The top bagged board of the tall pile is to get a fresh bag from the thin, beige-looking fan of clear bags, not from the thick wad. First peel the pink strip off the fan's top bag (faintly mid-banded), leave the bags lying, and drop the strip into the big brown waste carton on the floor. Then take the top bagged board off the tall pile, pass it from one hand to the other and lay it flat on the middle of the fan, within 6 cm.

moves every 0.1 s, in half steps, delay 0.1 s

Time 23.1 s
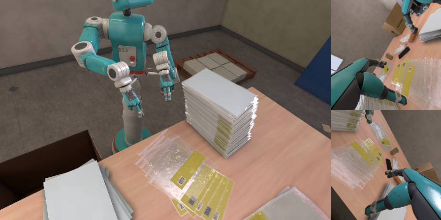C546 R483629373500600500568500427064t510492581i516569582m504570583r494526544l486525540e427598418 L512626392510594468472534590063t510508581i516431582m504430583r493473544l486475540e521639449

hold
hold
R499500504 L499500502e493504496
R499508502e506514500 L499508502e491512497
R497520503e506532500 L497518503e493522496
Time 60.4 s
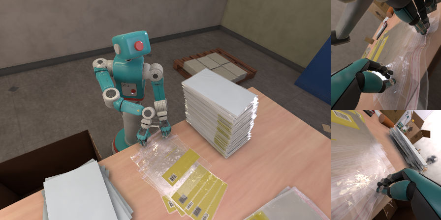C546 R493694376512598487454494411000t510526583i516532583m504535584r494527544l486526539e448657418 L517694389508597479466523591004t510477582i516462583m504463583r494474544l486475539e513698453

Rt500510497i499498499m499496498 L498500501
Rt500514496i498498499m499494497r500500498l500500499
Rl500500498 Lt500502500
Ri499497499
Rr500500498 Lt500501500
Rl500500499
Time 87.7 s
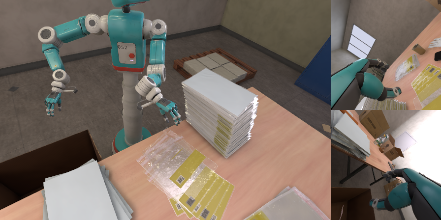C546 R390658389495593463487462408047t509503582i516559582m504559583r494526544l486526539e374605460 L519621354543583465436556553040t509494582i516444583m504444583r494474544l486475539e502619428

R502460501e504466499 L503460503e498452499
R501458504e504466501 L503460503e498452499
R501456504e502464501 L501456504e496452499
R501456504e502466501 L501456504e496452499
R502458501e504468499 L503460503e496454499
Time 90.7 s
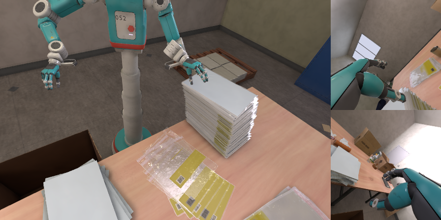C546 R402620389507585447497447415047t509503582i516559582m504559583r494526544l486526539e376580466 L543598388545575451449567554062t510505582i516433583m504433583r494474544l486475539e525604462

R554468505478482490500 L554518588496510495500m500498500e540474611
R535478504486488494500 L532512557497506497500t500501500e546460570
Le553452524
Le558446497
L500500500e555440489
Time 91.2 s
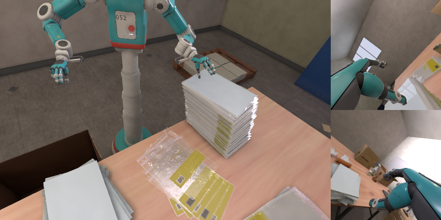C546 R412615390517577438503437422047t509503582i516559582m504559583r494526544l486526539e377583468 L551601402544572446454570555063t510507581i516433583m505431583r494474544l486475539e537596484

Le552436484
Le545434478
Le539434471
Le534432467
Le525438465
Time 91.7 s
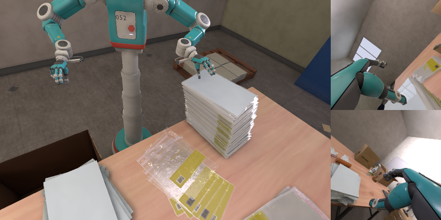C546 R412615389517577438503437422047t509503582i516559582m504559583r494526544l486526539e377583468 L552601402544572447454570555063t510507581i516433583m505431583r494474544l486475539e550580479

L499498502e517446468
Le511458474
Le506470479
hold
Le501488491
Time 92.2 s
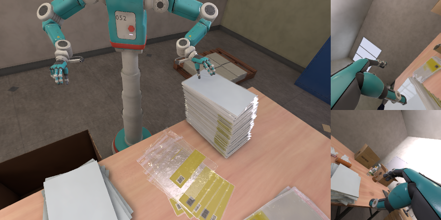C546 R412615389517577438503437422047t509503582i516559582m504559583r494526544l486526539e377583468 L552601402545572447454570555063t510507581i516433583m505431583r494474544l486475539e554566471

hold
L501498502e501488491
hold
hold
hold
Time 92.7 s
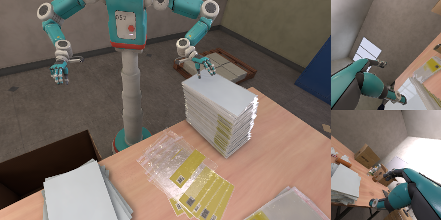C546 R412615389517577438503437422047t509503582i516559582m504559583r494526544l486526539e377583468 L552601402545572447454570555063t510507581i516433583m505431583r494474544l486475539e554563469

Le502496493
R506496505495498497500 L502502514502502499500t500501500m500499500
R526484504488490493500 L517508549502508501500
R547472504479482492500 L531518582505512503500
R556466506476480491500 L532524597506516505500e500444548
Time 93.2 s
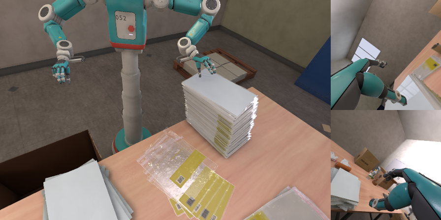C546 R415613389522573435504433426047t509503582i516559582m504559583r494526544l486526539e378585468 L554603408542573446455569558063t510508581i516433583m505430583r494474544l486475539e555560471

R556466506476480491500 L527526596507518504500e496452541
R556466504474480491500 L527526596510516505500e493458531
R557466501474480489500 L527526594510516505500e493462519
R557466503476480489500 L527526594508516506500e495474510
R557464503476480489500 L524526591508516506500
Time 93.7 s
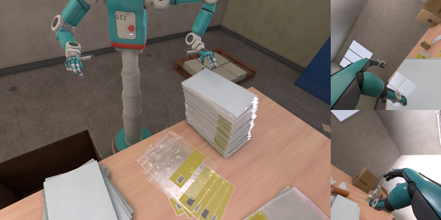C546 R431604390541554426510417445047t509503582i516559582m504559583r494526544l486526539e386596470 L562610433531578446462562569063t510508581i516432583m505430583r494474544l486475539e554546481

R555466502476480491500 L519528582507514504500
R553470503476480491500 L515530569505510503500e503518503
R556466504474480489500 L509530551502506501500e501526525
R554464505474480489500e557512481 L503526537e499526538
R554464505474480489500e534504475 L496520522e497520530
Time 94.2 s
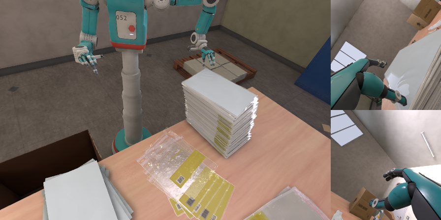C546 R447594390558533425510406467047t509503582i516559582m504559583r494526544l486526539e412610472 L566617451523582447467558575063t510508581i516432583m505430583r494474544l486475539e554548483

R554468505476480491500e526502469 L496512514e498514515
R555468502476480491500e527500467 L496506507e500506506
R555468502476480491500e525496465
R549470502479482492500e521494466
R539476503483486493500e518494471
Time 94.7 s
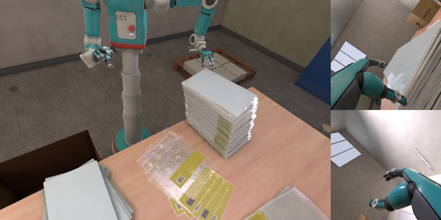C546 R462586390573511432506401489047t509503582i516559582m504559583r494526544l486526539e420610464 L566620453523582447467558575063t510508581i516432583m505430583r494474544l486475539e553551488

R524482503488490493500e513496479
R514488504493494496500e506496486
R505494503496496499500
hold
R497500503500500500500
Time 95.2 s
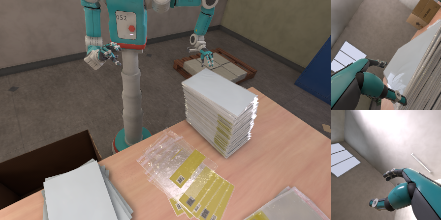C546 R467582390577503437503400498047t509503582i516559582m504559583r494526544l486526539e423609460 L566620453523582447467558575063t510508581i516432583m505430583r494474544l486475539e553551488

hold
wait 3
R494500502 L494498502
hold
L496498501
hold
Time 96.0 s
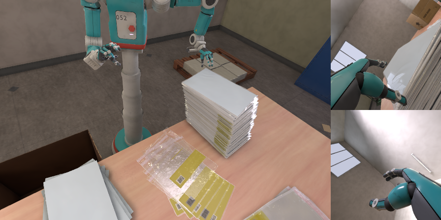C546 R467582390577504437503400498047t509503582i516559582m504559583r494526544l486526539e422609460 L565620453523582447467558575063t510508581i516432583m505430583r494474544l486475539e553551488

hold
L496502499501498502500
L493504498501496502500
L490510495502492501500e504512484
L488516493502488501500e506516473
L483522491502486501500
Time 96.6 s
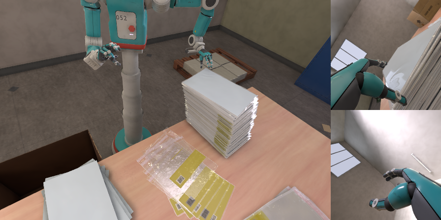C546 R467582390577504437503400498047t509503582i516559582m504559583r494526544l486526539e422609460 L564622452525583449463556574063t510508581i516432583m505430583r494474544l486475539e554552486

L481524487505484503500
L484522488505484503500
L485518492502486501500
L488514495502490501500
L491508497501494502500
